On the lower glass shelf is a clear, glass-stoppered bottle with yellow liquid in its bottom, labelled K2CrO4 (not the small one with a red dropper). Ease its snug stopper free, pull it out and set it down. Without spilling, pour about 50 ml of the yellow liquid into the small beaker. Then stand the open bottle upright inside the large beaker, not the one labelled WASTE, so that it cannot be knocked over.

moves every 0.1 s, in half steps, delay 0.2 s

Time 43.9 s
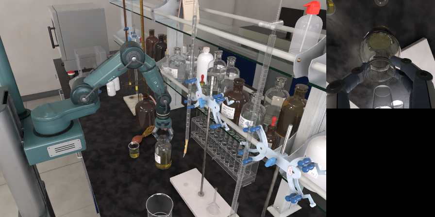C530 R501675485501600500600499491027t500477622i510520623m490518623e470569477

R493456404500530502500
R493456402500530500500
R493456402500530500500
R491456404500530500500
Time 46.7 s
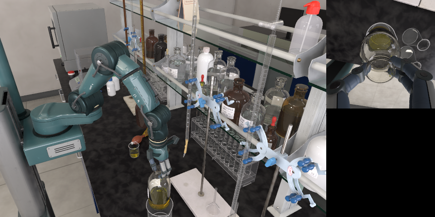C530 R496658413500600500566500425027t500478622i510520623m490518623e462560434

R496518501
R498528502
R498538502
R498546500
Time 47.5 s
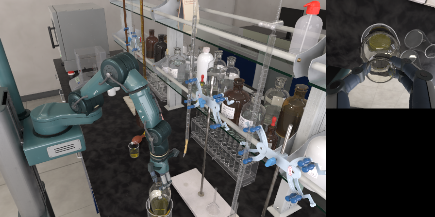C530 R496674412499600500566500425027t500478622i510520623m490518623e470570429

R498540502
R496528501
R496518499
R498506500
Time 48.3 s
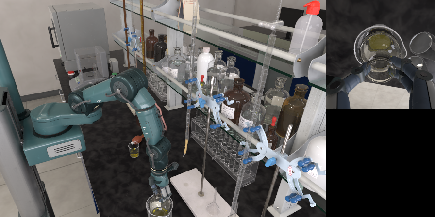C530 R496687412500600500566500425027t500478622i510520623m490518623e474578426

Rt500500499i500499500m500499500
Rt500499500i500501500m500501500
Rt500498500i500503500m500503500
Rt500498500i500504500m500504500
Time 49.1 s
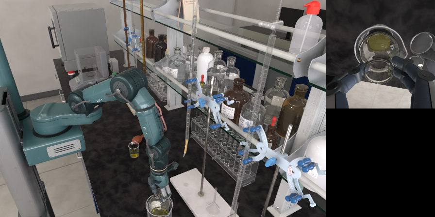C530 R496686412500600500566500425041t500470622i510526623m490525623e474577426

R496410499t500498500
R496416499t500503500
R498438502
R498466500i500501500
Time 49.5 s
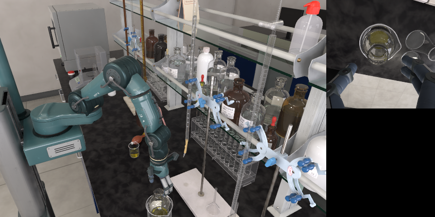C530 R496670412500600500566500425067t500457622i510539623m490539623e466566431

hold
hold
R498500500
hold
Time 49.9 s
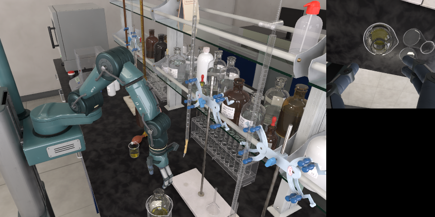C530 R496664412500600500566500425066t500459622i510539623m490539623e464563432

hold
hold
hold
hold
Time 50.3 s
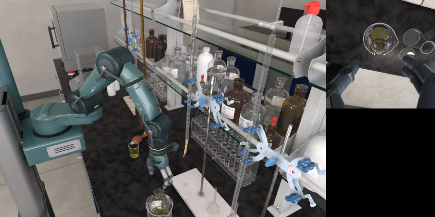C530 R496664412500600500566500425066t500459622i510539623m490539623e464563432

hold
hold
hold
hold
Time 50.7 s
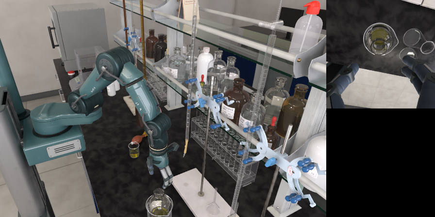C530 R496664412500600500566500425066t500459622i510539623m490539623e464563432

hold
hold
hold
hold
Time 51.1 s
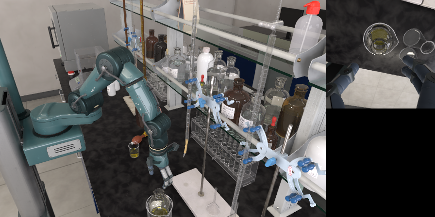C530 R496664412500600500566500425066t500459622i510539623m490539623e464563432

hold
hold
hold
hold
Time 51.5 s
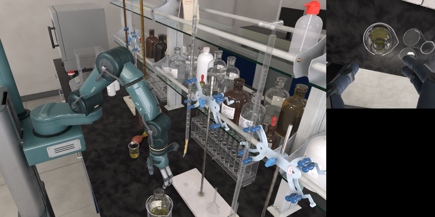C530 R496664412500600500566500425066t500459622i510539623m490539623e464563432

done
